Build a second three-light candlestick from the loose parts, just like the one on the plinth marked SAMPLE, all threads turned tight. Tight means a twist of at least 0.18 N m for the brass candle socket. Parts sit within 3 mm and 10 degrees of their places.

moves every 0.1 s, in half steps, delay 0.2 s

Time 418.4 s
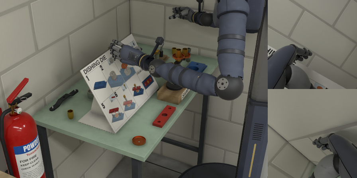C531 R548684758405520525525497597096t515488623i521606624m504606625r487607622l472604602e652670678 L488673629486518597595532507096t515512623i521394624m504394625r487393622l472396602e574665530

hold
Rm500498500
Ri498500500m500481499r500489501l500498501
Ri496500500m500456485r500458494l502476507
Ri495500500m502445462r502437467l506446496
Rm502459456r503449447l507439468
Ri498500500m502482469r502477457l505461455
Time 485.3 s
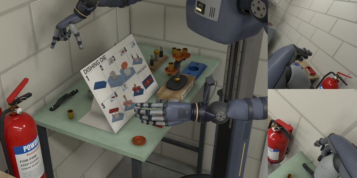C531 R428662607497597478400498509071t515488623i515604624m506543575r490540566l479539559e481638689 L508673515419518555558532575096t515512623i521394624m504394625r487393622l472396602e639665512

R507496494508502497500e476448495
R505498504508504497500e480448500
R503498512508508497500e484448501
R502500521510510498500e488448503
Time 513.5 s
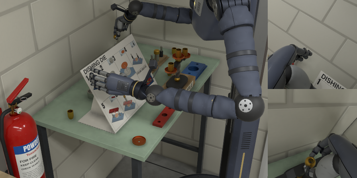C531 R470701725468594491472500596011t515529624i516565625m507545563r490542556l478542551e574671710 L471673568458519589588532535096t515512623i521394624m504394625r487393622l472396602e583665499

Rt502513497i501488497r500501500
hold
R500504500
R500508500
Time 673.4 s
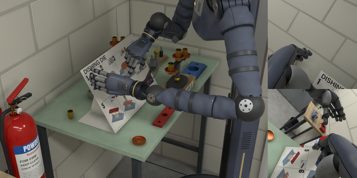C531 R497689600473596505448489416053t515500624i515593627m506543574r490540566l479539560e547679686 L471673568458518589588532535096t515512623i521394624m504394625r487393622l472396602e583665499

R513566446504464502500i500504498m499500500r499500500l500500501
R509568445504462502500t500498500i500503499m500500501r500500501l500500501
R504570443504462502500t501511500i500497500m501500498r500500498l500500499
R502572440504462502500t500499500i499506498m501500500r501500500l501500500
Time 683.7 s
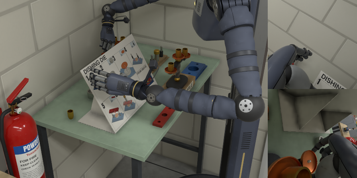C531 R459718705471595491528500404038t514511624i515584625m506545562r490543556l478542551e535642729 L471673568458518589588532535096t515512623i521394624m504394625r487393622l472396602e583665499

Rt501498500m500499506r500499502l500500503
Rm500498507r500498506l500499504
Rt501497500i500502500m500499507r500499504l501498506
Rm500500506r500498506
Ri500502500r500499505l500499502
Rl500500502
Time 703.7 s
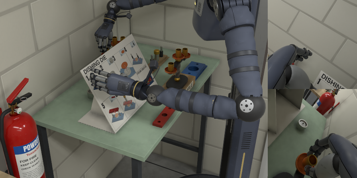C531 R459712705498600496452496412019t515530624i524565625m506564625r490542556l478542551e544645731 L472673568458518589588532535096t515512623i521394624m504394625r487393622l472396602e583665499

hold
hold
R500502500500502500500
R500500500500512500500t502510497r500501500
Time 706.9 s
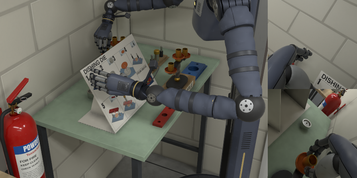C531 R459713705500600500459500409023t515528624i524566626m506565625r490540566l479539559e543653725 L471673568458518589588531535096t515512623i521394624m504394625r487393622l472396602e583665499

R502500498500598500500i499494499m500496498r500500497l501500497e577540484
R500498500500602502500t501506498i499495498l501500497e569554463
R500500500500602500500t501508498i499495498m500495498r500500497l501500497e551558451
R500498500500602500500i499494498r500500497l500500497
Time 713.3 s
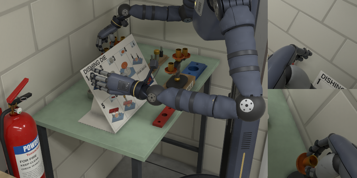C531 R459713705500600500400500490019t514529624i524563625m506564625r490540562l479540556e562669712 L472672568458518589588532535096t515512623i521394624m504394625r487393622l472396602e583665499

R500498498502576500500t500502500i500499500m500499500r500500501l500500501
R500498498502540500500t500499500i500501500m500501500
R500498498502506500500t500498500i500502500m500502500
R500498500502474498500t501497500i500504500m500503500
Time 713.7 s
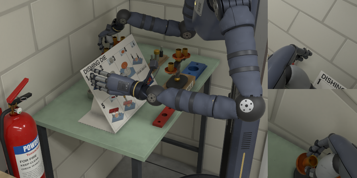C531 R459713705499600499419500558020t514528624i524563625m507564625r490540560l479540554e559680689 L471673568458518589588532535096t515512623i521394624m504394625r487393622l472396602e583665499

R500500502500434498500t501497500i500504500m500504500
R500500500500404500500i500504500
R502502500500390500500r500500502l500500502
R500502502500388500500r500500503l500499503
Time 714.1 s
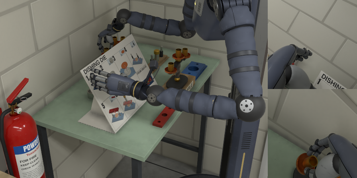C531 R459712704500600500410500543027t514525624i524567625m507568625r490540561l479540555e560679695 L472673568458518589588532535096t515512623i521394624m504394625r487393622l472396602e583665499

R498498502498390500500i499501500r500501503e471428591
R498498500498392500500r500500502
R500498500498392500500r500500502l501500501e433460531
R500498500498396500500t501503500i500496500m500497500
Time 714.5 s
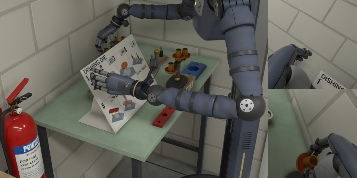C531 R459713704501600501407501464030t514524624i524570625m507570625r490540564l478539558e559664718 L472672568458518589588532535096t515512623i521394624m504394625r487393622l472396602e583665499

R498496498496422500500t501505500i500495500m500495500l500500501
R498496500498454500500i500495500
R502500500498488500500t500499500i500495500m500495500
R502500500498518500500i500495500m500495500
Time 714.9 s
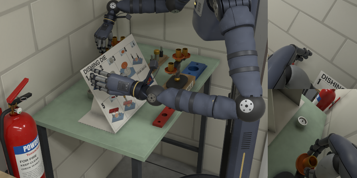C531 R459712704500600501453500412026t515526624i524567626m507567625r490540566l479539559e545657722 L471673568458518589588532535096t515512623i521394624m504394625r487393622l472396602e583665499

R502500500500556500500t500502500i500499500m499500500
R500500500502588500500t500508499i500498499m499499499r500501499l501500499
R500500500500602500500t501512497i499496498m500497498r500500497l501500497e576544472
R500498500498606500500t501511497i499495498m500495498e563562444
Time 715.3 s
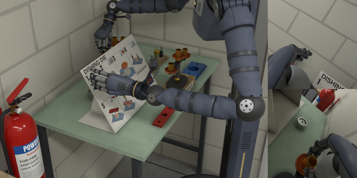C531 R459713704500600500442500418022t515525624i524563626m507563626r490540566l478539560e548658722 L471673568458518589588532535096t515512623i521394624m504394625r487393622l472396602e583665499

R500498498500610500500t502511497i499494498m500494498r500500497l501500497
R498498498502612500500t502510498i499493498r500500497l501500498e525566407
R498498498502612502500r500500497l500500498
R500498498502612500500t502509498i499494499l500500498
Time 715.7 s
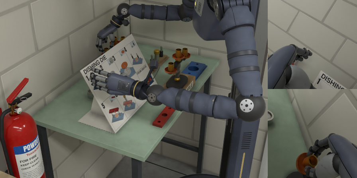C531 R459713705501600499402501482019t514529624i524563625m506564625r490540563l479539557e561669713 L472672568458519589588532535096t515512623i521394624m504394625r487393622l472396602e583665499

R500498498502588500500t501504499i499498499m500498499r500501500l500500499
R500498498502554500500t500500499i500501500m500501500r500500502l500500501
R500498498502518500500t500498500i500502500m500502500
R500498500500490498500t500497500i500503500m500503500r500500501
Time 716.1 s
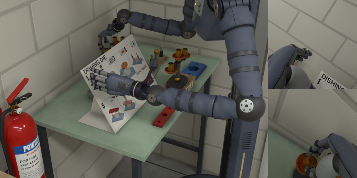C531 R459713705499600500417500555020t514528624i524563625m506564625r491540560l479539554e559680690 L471673568458518589588532535096t515512623i521394624m504394625r487393622l472396602e583665499

R500500500500450498500t501497500i500504500m500503500
R500502500500414498500
R502502502500394500500i500503500m500502500r500500501l500500502
R502500502500388500500i500502500m500502500r500500502
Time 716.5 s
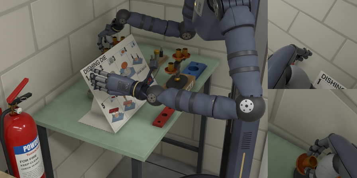C531 R459712704500600500413500549026t514525624i524566625m506567625r491540562l479539556e559680692 L472673568458518589588532535096t515512623i521394624m504394625r487393622l472396602e583665499

R500500500498388500500e482428604
R498498500498390500500i500501500r500500502l500500502
R498498500498390500500e440452542
R498498500498390500500t501500501i500499500m500499500r499500502l500500502
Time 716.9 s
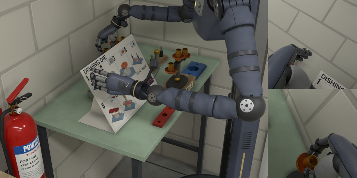C531 R459713704501600501404501472030t514524624i524569625m506569625r491540564l479539557e560666716 L472672568458518589588532535096t515512623i521394624m504394625r487393622l472396602e583665499

R498496500496410500500t501508501i500495500m500495500
R500496500496442500500t500509500
R502498500498478500500t500506500i500495500m500495500
R500498498500508500500t500499499i500495500m500495500
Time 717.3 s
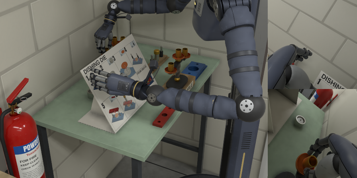C531 R459713704500600501450501414028t515525625i524568625m506568625r490540566l478539559e546658721 L471673568458518589588532535096t515512623i521394624m504394625r487393622l472396602e583665499

R500500498500544500500t500504499i500499500m500499500
R500500498500580500500t500509498i499499499m500498499r500501499l501500499
R502500498500600500500t501515497i499498499m500498498r500500497l501500497e578540478
R502498498500606502500t503515497i499496499m500496498e567558449
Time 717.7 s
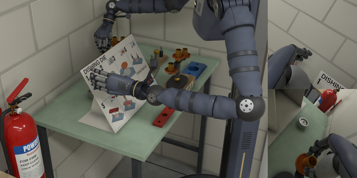C531 R459713705500600500446500416022t515526625i524563626m506563626r490540566l478539560e547658721 L471673568458518589588532535096t515512623i521394624m504394625r487393622l472396602e583665499

R500498498500608502500t504513497r500500497l501500497
R498500496500610502500i499494498m500494498r500500497l501500498e530566413
R498500496500612500500l501500498
R498498498500614500500r500500497l500500498
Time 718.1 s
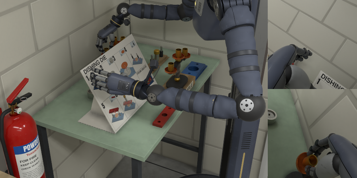C531 R459713705500600500403500476019t514530625i524565626m506565625r490540563l479539557e561668714 L472672568458518589588532535096t515512623i521394624m504394625r487393622l472396602e583665499

R498498498502598500500t502506498i499497499m500497499r500500499l500500499
R498498496502566500500t500501500i500499500m499500500r500500501l500500501
R498498498502534500500t500499500i500501500m500502500
R498498498502514500500t500498500i500503500m500503500
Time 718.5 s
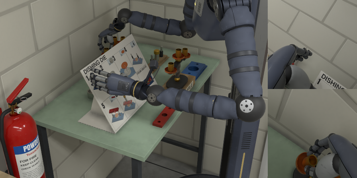C531 R459713705500600499415500552020t515529625i524565625m506564625r490540560l479539554e559680690 L472673568458518589588532535096t515512623i521394624m504394625r487393622l472396602e583665499

Rt501497500i500504500m501504500
Rt501495500i500504500m500504500r500500501l500500501
Rt501496500r500500502l500500502
Rt501498500r500501503
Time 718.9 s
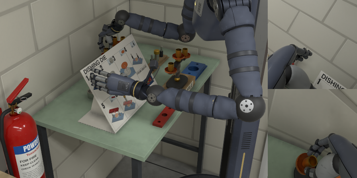C531 R459712704499600500424499565026t514526625i524567625m506567625r490540562l479539556e557682685 L472673568458518589588532535096t515512623i521394624m504394625r487393622l472396602e583665499

R500500500500492500500r500500502l500500502
R502500502500480500500t500501500r500500502
R502500502500452500500l500500501
R500502502500418498500l501500501
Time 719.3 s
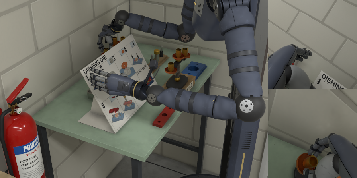C531 R459712704499600500423499563032t515523625i524570625m506570625r490540564l478539558e557682685 L471673568458518589588532535096t515512623i521394624m504394625r487393622l472396602e583665499

R500500502500396500500
R500500502498388500500
R500498502498388500500e484428604
R498496502498392500500
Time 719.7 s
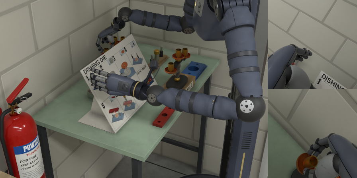C531 R459713704500600501401500515031t515524625i524570625m506570625r490540566l479539559e562675703 L472673568458518589588532535096t515512623i521394624m504394625r487393622l472396602e583665499

R498498500498392500500e442450546
R500498500498390500500
R500496498496406502500t500507500i500492500m500495500
R498496500496438502500i500491500
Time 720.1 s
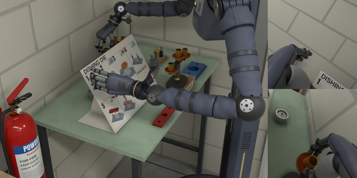C531 R459713705501600502421502438031t515524625i524570625m506570625r490540566l479539559e554662720 L472672568458518589588532535096t515512623i521394624m504394625r487393622l472396602e583665499

Rt500506500i500495500m500495500
R500498500500506498500t500501499i500499500m500495500
R500500500500542498500t500504499i499498500m500499500
R500500500500580500500t500509498i499495499m500498499r500501499l500500499
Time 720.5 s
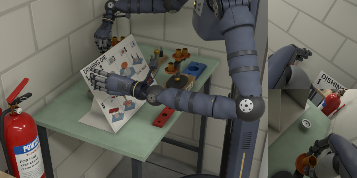C531 R459713705499600500459500409022t515527625i524564626m506565625r490540566l479539559e544658721 L471673568458519589588532535096t515512623i521394624m504394625r487393622l472396602e583665499

R502500500500602500500t501514497i499493498m500497498r500500497l500500497e580528494
R502500498500604502500t502512497i499494498
R500500498500604502500t503513497i499493498m500496498r500500497e551548451
R500498498500608500500t504513497m500495498r500500497l501501498
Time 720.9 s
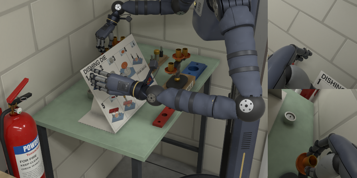C531 R459713705501600500420501440020t514529625i524563626m506564625r490540564l479539558e555661721 L471673568458518589588532535096t515512623i521394624m504394625r487393622l472396602e583665499

R498498498500612500500t504512497l501501498e510572395
R498498498502612500500i498492498r500500497l501501498
R498498498502600500500t502508498i499495499m500497499r500500499l500500499
R498498498502568500500t500501500i500499500m500499500r500500501l500500501
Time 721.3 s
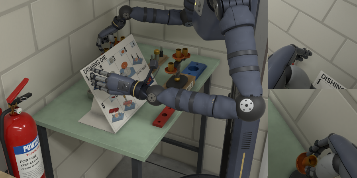C531 R459713705500600499401500515019t514529625i524564626m506564625r490540561l479540555e563673706 L472673568458519589588532535096t515512623i521394624m504394625r487393622l472396602e583665499

R498498498502532500500t499499500i500501500m500502500
R500498498502500498500t500498500i500503500m500503500
R500500500502468498500t501497500i500504500m500504500
R500502500500428500500t501495500i500506500m500505500r500500501l500499501
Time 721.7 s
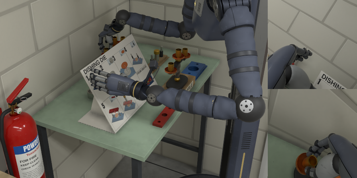C531 R459713705499600500422500562022t513528625i524564626m506565625r490540561l479540555e558681689 L471673568458518589588532535096t515512623i521394624m504394625r487393622l472396602e583665499

R500500500500398500500t501496500m500502500r500500502l500500502
R502500502500388500500t501498499i499502499m500501500l500500502
R500500504500388500500r500500502l500500502
R500500502498392500500t501501500r500500502e468432582
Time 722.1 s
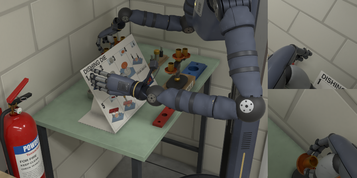C531 R459713704500600501402500520031t514523625i524570626m506570625r491540562l479540556e562675704 L472673568458518589588532535096t515512623i521394624m504394625r487393622l472396602e583665499

R498498502498396500500l500500501
R498498500498396500500r500500502l500500501
R500496500498400500500t500504500i500497500m500496500l500499501
R500496500498424500500t500506500i500490500m500495500
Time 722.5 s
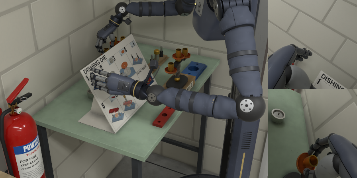C531 R459713705500600501417501444031t515524625i523570625m506570625r491540565l479540558e556661722 L472673568458519589588532535096t515512623i521394624m504394625r487393622l472396602e583665499

R500498500498456500500t500506500m500495500
R500500500498492500500t500501500i500496500m500495500
R500500500500522500500t500502499m500499500
R502500500500560500500t500507498i500497499m500499499r500501499e553516503
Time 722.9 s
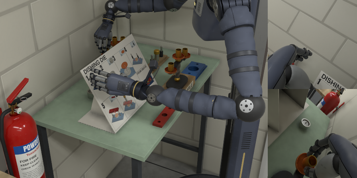C531 R459713705500600500459500409022t515527625i524564626m506565625r491540566l478539559e544656722 L471673568458519589588532535096t515512623i521394624m504394625r487393622l472396602e583665499

R502500500500590500500t501512497i499495498m500497498r500500497l501501498
R502500498500602500500t502510498i499495499e574544473
R500500498500606500500t503511498i499494499m500496499r500500497l501501497e561560446
R500500498500610502500t503511497i499494498m499495498r500500497
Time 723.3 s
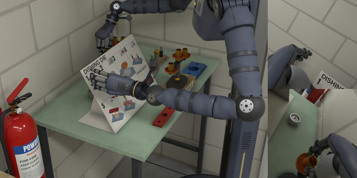C531 R459713705500600500427501432020t514528624i524563625m506564625r491540565l479539559e553659723 L471673568458518589588532535096t515512623i521394624m504394625r487393622l472396602e583665499

R500500498500612502500l500500498e523570405
R498500498500612500500r499500497l500500498
R498498498502612500500t503509498m500496499r500500498
R498498498502586500500t501504500i500498500m500498500r500500499l501500500
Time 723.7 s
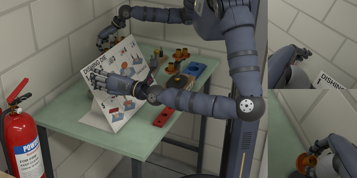C531 R459713705500600499400500505019t514529624i524563625m506564625r491540561l479540556e563672708 L472673568458518589588532535096t515512623i521394624m504394625r487393622l472396602e583665499

R500498498502550500500t499500500i500501500m500501500r500500502l500500501
R500498500502514498500t500498500i500502500m500502500
R500500500502486498500t501497500i500503500m500503500r500500501l500500501
R500500500500446500500t501496500i500504500m500504500
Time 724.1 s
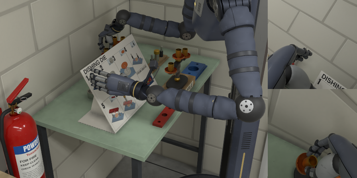C531 R459713704499600500421499562021t513528625i524564625m506565625r491540560l479540555e558681688 L471673568458518589588532535096t515512623i521394624m504394625r487393622l472396602e583665499

R500500500500410500500m500503500
R500500502500392500500i500503500r500500502l500500502
R500500502500388500500t501499500r500500503
R500498502498390500500r500501503e477426597
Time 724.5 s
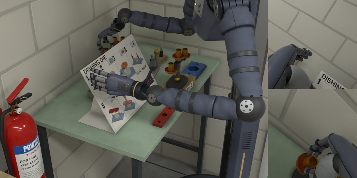C531 R459713704500600500405500530029t514524625i524568625m506569625r491540561l479540556e562677699 L472673568458518589588532535096t515512623i521394624m504394625r487393622l472396602e583665499

R500498500498392500500m501501500r500500502l500500502
R498498500498392500500r499500502e437454536
R498498500498392500500t500502500i499499500m500499500l500499502
R498496498496412500500t500506500i499495500m500495500
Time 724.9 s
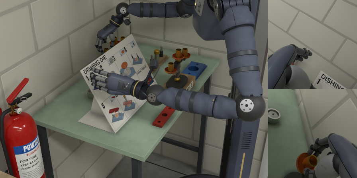C531 R459713704500600501413501452031t515524624i524570625m506569625r491540564l479540558e558662720 L472672568458518589588532535096t515512623i521394624m504394625r487393622l472396602e583665499

R500496500498444500500
R502498500498478500500t500505500i500495500m500495500
R500498500498508500500t500499500i500495500m500495500
R500500500500544500500t500503499i500499500m500499500
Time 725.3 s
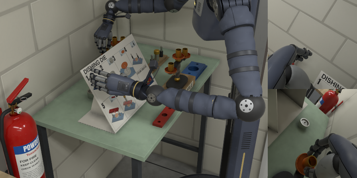C531 R459713705500600500457500410024t515527625i523566625m506566625r490540566l478539560e544657721 L471673568458519589588532535096t515512623i521394624m504394625r487393622l472396602e583665499

R500502500502580500500t500508498i500498499m500498499r500500499l501500499
R502500498500600500500t501513497i499497499m500497498r500500497l501500497e579538482
R502498498498606502500t502513497i499495498m500496498e570556455
R500500498500608502500t503513497i499494498m500495498r500500497l501500497e552564435
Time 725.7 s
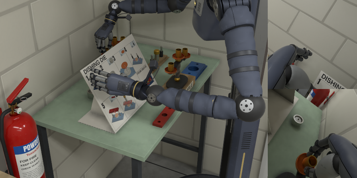C531 R459713705500600501433501426021t514527624i524564626m506564626r490540566l478539560e551658722 L471673568458518589588532535096t515512623i521394624m504394625r487393622l472396602e583665499

R500498498500610500500t504512497m499494498r500500497l501501497
R498498498500614500500
R498498498502614500500r500500497l500500498e481564371
R498498498502598500500t501506499i499496499m500497499r500500499
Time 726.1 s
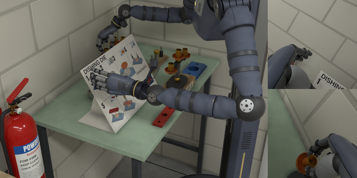C531 R459713705500600499400500496020t514529624i524564625m506564625r490540562l479539556e562671710 L472672568458518589588532535096t515512623i521394624m504394625r487393622l472396602e583665499

R498498498502566500500t499501500i500499500m501500500r500500501l500500501
R498498498502534500500t499499500i500502500m501502500
Rt500498500i500503500m500503500
Rt501497500i500504500m500504500
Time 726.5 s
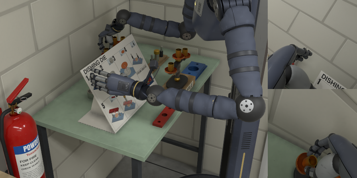C531 R459713705499600499420500560021t514528625i524564625m506564625r490539560l479540554e558681688 L471673568458518589588532535096t515512623i521394624m504394625r487393622l472396602e583665499

Rm500504500
Ri500502500
Rr500500502l500500502
R500500500500494500500t501499500i500501500l500499503
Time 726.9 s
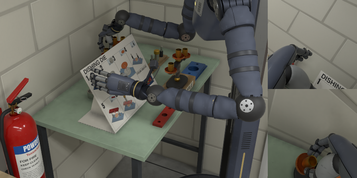C531 R459712705499600500424499564028t514525625i524568625m506568625r490540561l479540555e557681686 L472673568458518589588532535096t515512623i521394624m504394625r487393622l472396602e583665499

R502500500500484500500r500500502
R502502500500458500500r500500502l500500502
R502502500500420498500
R500500502500396500500r500500502l501500501
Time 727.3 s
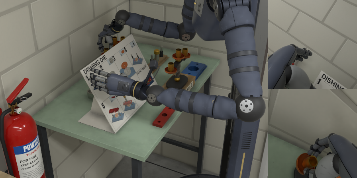C531 R459712704499600500420499560030t515524625i524569625m506570625r490540563l478539558e558681687 L471673568458518589588532535096t515512623i521394624m504394625r487393622l472396602e583665499

R500500502498388500500r500501501
R500500502498388500500r500501501
R498498502498392500500e464434580
R498496500498392500500
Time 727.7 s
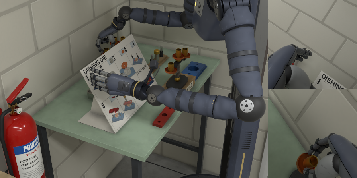C531 R459713704501600501400501495030t515524625i524570625m506570625r490540566l479539559e562671710 L472672568458518589588532535096t515512623i521394624m504394625r487393622l472396602e583665499

R500496498498390500500
R498496500496404502500t500506500i500495500m500495500
R498498500496434502500
R500498500498470500500t500506500i500495500m500495500
